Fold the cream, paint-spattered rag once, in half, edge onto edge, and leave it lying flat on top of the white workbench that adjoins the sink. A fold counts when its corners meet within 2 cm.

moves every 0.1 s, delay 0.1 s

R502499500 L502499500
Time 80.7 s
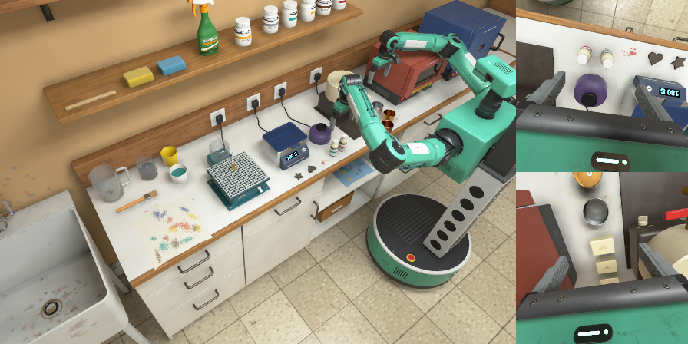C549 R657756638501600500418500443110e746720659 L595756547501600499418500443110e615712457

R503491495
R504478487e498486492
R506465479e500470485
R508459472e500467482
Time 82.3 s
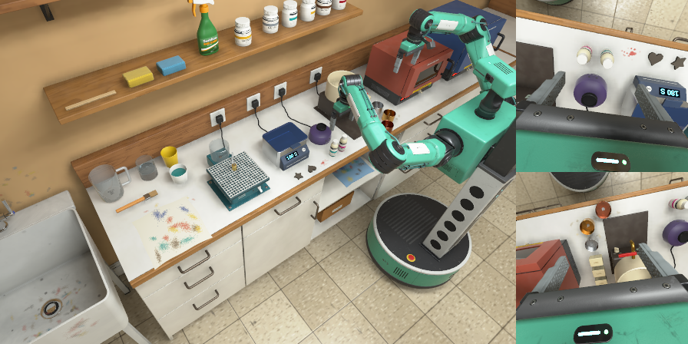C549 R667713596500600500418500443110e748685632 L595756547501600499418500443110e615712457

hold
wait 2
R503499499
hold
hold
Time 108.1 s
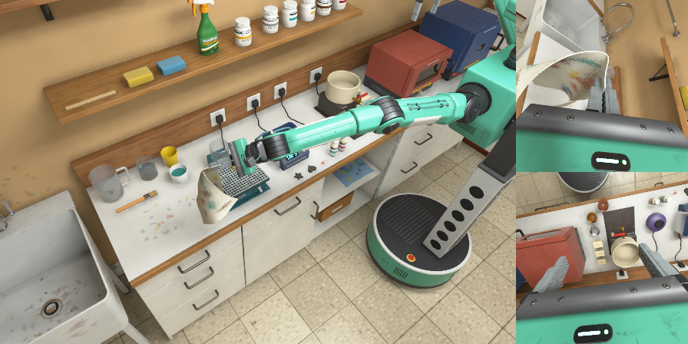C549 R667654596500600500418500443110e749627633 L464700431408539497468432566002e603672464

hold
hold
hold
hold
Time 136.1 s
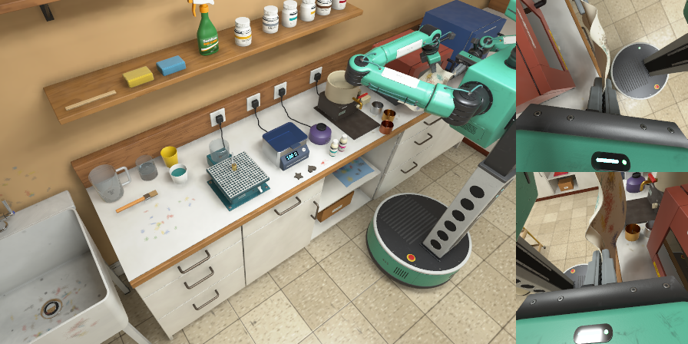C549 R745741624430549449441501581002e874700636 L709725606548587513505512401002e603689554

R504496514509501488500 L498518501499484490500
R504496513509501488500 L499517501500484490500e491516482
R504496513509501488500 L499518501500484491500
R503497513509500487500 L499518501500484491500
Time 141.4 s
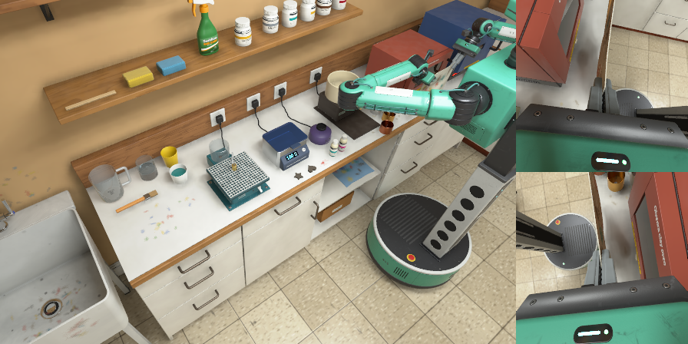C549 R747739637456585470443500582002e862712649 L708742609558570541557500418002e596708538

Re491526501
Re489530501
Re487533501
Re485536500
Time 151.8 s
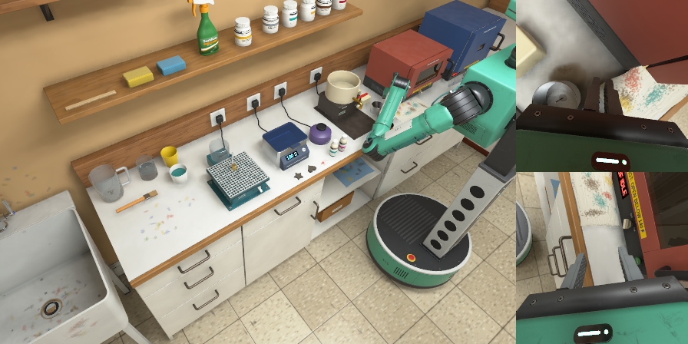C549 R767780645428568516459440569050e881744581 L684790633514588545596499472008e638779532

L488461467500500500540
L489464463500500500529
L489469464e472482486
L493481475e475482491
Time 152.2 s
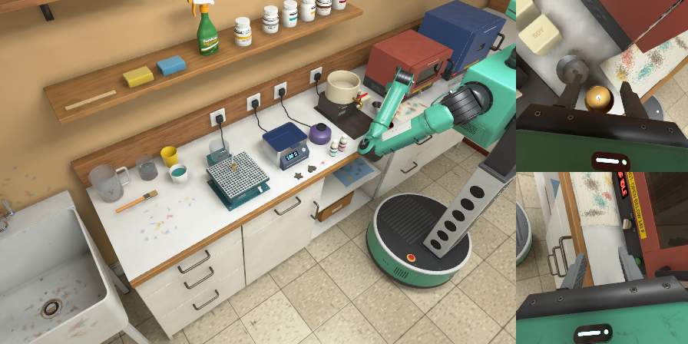C549 R767780645428567516459440569050e881744581 L679774619514588545596500472059e631776528

hold
hold
hold
L498499484500500500525
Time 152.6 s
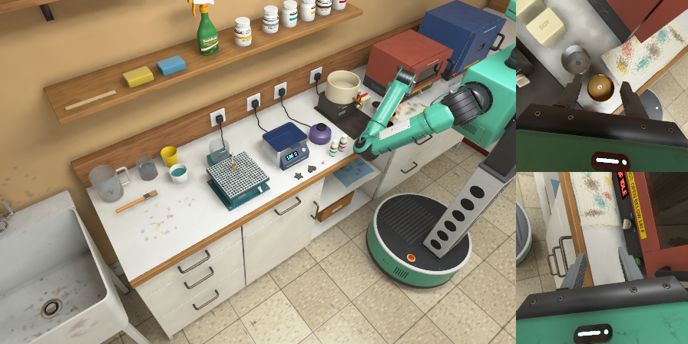C549 R767780645428568516459440569050e881744581 L678771615513588545596499472059e625771526

L494499468500500500540
L492499460500500500540
L493499463500500500526
L496500477
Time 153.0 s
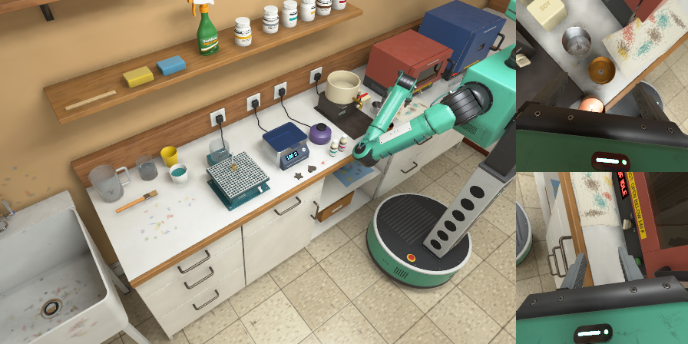C549 R767780644428567516459440569050e881744581 L675771603513588545596499472110e622771516

L499500491
hold
hold
hold
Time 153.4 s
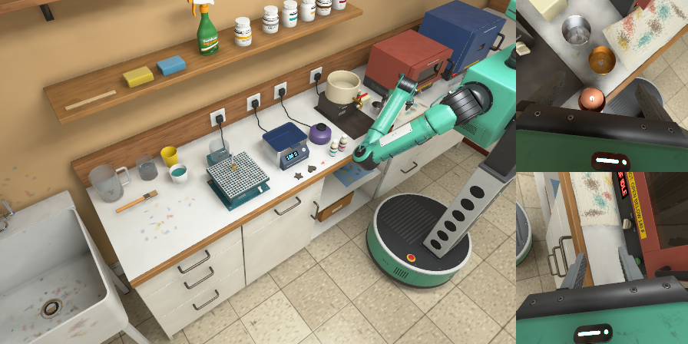C549 R767780645428568516459440569050e881744581 L675771600514588545596499472110e621770510

hold
hold
hold
hold
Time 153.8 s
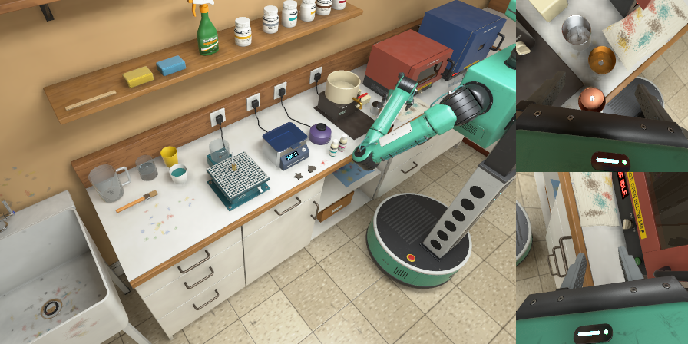C549 R767780645428568516459440569050e881744581 L675771600513588545596499472110e621770510

hold
hold
hold
hold
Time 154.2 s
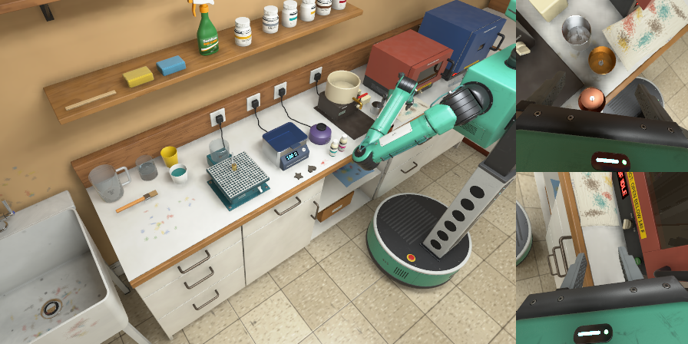C549 R767780645428568516459440569050e881744581 L675771600513588545596499472110e621770510

done
